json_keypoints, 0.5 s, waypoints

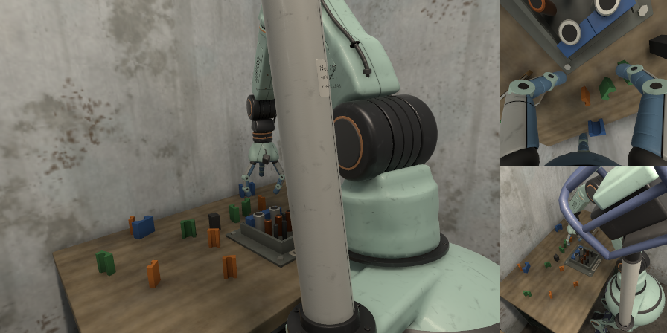R 421 -153 105, 2 -1 -100, 91 41 2, 122, tips 0 -37 146, 52 30 146, -96 55 128. Base. Camera -265 431 397, 77 -59 -24, -62 -78 -6
{"arm": {"points": [418.5, -151.9, 224.9, 356.6, -181.7, 103.5, 486.0, -123.4, 106.3], "thumb": [0.0, -37.0, 146.2], "index": [51.5, 29.6, 146.1], "middle": [-96.0, 54.9, 128.3]}, "base": [0.0, 0.0, 0.000]}

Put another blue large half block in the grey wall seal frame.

{"arm": {"points": [471.9, -174.7, 223.4, 429.5, -139.3, 95.7, 543.4, -220.5, 113.2], "thumb": [0.0, -36.6, 146.0], "index": [50.1, 28.7, 146.2], "middle": [-97.9, 55.9, 126.2]}}
